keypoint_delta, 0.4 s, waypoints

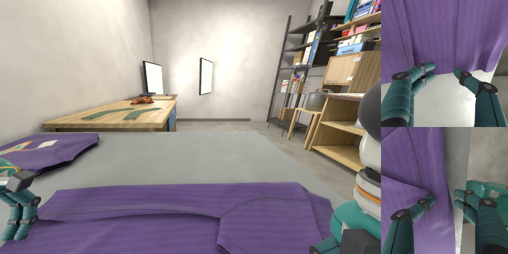R 176 247 39, 0 98 -20, 2 -20 -98, 36, tips 0 -27 145, 12 26 147, -12 26 146. L -318 251 125, 0 99 -17, 0 -17 -99, 36, tips 0 27 146, 12 -26 147, -12 -26 147. Base. Head 0 20. Camera 283, 0 34 94, 100 0 0

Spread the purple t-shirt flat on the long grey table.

R505476508500498499500501507t500500500i500500500m500500500 L500482501500501501500500501t500500500i500500500m500500500 B500500500 E505500
